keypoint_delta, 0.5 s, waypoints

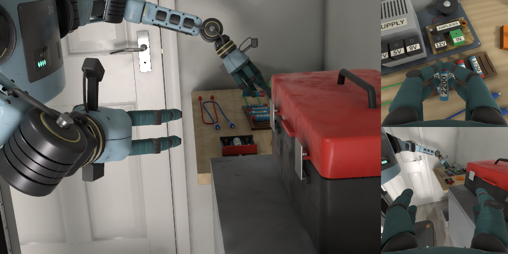R -98 208 683, 26 19 95, 96 4 -28, 112, tips 19 -66 131, 19 66 131, -19 66 131, -19 -66 131. L 181 363 1497, 59 79 -17, -29 1 -96, 0, tips 19 6 130, 19 -7 131, -19 -16 131, -19 15 131. Base. Camera 444, -2 30 95, 100 6 0

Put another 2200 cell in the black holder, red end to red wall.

R500500500 L495485365435500430455500415t500498500i500503499m500504499r500496499
